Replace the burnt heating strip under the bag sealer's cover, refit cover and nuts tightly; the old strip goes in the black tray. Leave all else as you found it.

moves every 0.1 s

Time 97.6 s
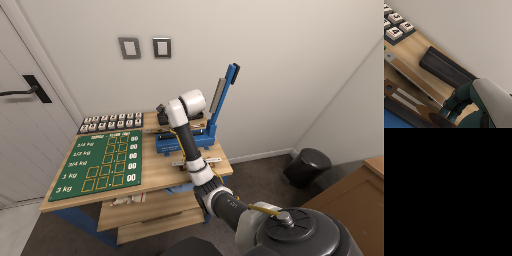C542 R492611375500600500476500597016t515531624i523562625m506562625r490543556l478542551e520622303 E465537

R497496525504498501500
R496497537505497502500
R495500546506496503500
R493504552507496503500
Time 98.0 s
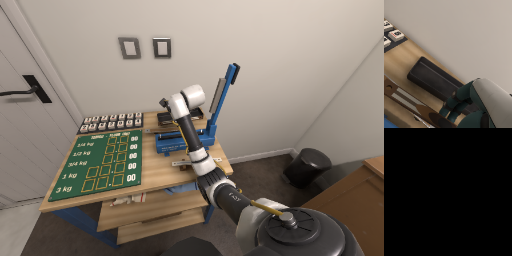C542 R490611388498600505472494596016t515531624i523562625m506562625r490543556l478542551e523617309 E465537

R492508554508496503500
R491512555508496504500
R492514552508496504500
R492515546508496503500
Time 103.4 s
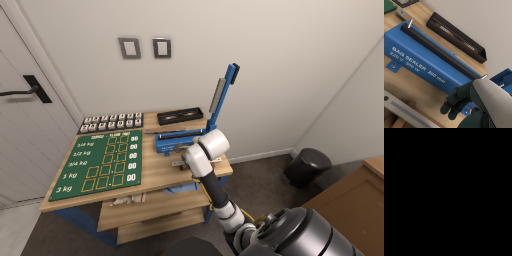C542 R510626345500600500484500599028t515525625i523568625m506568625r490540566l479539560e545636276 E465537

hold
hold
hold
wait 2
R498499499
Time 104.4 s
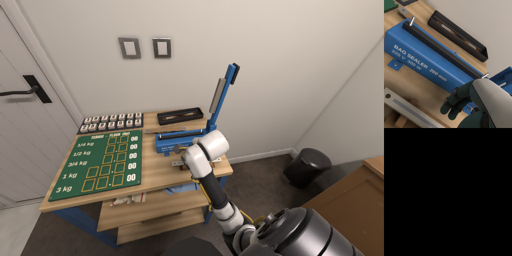C542 R510627345500600500484500599028t515525625i523568625m506568625r490540566l479539560e544636275 E465537

R502512499
R502516499
R502513500501501500500
R501508500
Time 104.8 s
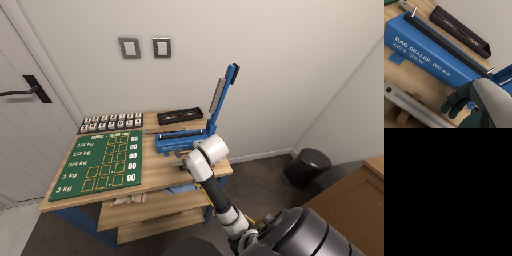C542 R511632345500600500484500599032t514523625i523570625m506570625r490540566l479539560e548636272 E465537

hold
R499499499
hold
hold
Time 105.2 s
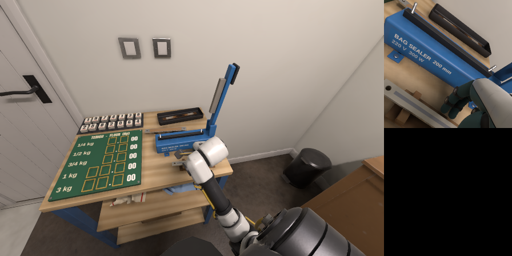C542 R511634345500600500485500599032t514523625i523570625m506570625r490540566l479539560e549637270 E465537

R499498499500499500500t501506500i500496500m500495500
hold
R499498499t501506500i500495500
Rt500505500i500495500m500495500
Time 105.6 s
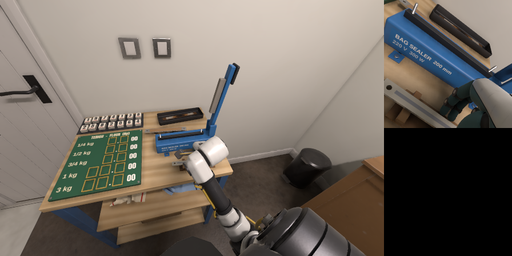C542 R511633345500600500484500599023t515528625i523567625m506566625r490540566l479539560e550636271 E465537

Rt500505500i500495500m500495500
Rt500505500i500495500m500495500
Rt500502499i500499500m500499500
Rt500507498i500498499m500498499r500500498l500501498
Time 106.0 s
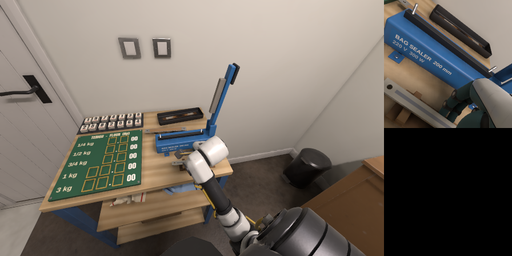C542 R511633345500600500484500599017t515530625i524562626m506562626r490540566l479539560e550636271 E465537

Rr500500497l500500497
R499498499500500499500t500508498i500496499m500496498
Rr500500497l501500497
hold
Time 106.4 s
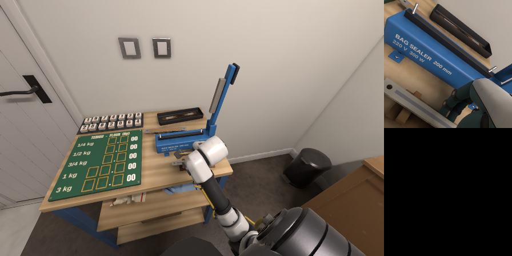C542 R511633345500600500484500599016t515531625i524562625m506562625r490540563l479539557e548637271 E465537

Ri499497499r500500497l501501498
hold
R499496499
R499492499t501508498r500501499l500501499
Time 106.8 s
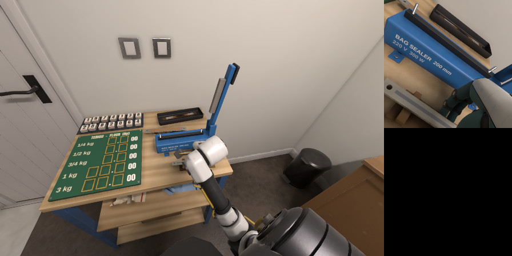C542 R511633345501600500484500599016t515531625i524562625m506562625r490540560l479540555e548637271 E465537

R499489499
R499485499501499500500
R498481500503499501500r499501499l500500499
R493474505505499501500
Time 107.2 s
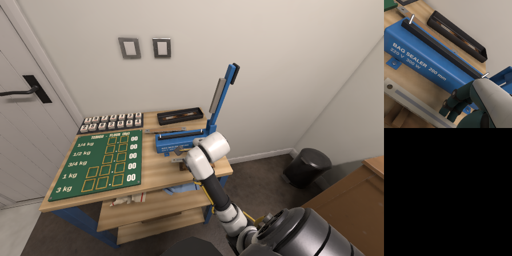C542 R511627345500600503483497599016t515531625i524563625m506562625r490541559l479541554e547636274 E465537

R487468513506498501500
R480465522505498501500
R475466531504497501500
R472471538501497500500
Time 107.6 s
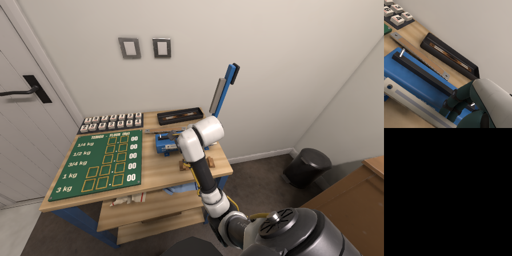C542 R503614355498600509480491598016t515531625i524563625m506562625r490541559l479541553e533633285 E465537

R471476541499497499500
R474483540497497499500
R478490535496498499500
R485499527495498499500
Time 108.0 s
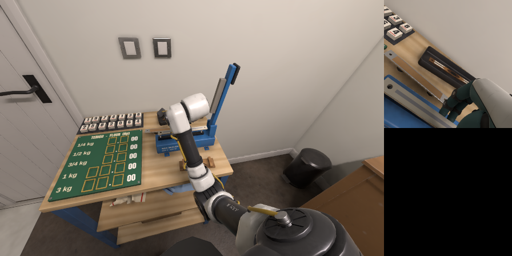C542 R493609370500600503476497597016t515531625i524563625m506562625r490541559l479541553e521624299 E465537

R491505517496499499500
R496507509498499500500
hold
R500499499500500500500
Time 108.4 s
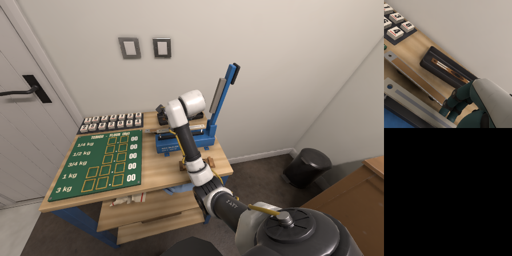C542 R492612374500600500475500597016t515531625i524563625m506562625r490541559l479541553e520622302 E465537

R500498498
hold
R499499499
R500502498501499501500
